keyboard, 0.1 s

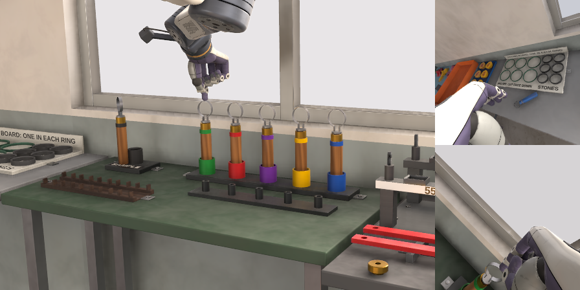R -34 226 1545, 6 98 21, 29 -22 93, 0, tips 21 44 80, 17 47 124, 6 44 74, -10 40 66, -22 38 60. L -620 71 1460, 0 100 0, 23 0 -97, 96, tips 15 12 123, 21 -106 124, 4 -106 125, -13 -107 122, -28 -104 102. Base. Camera 1220, -1 22 98, 100 3 0

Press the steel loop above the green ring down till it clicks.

R> d1 f4 L> a3 r1 s4
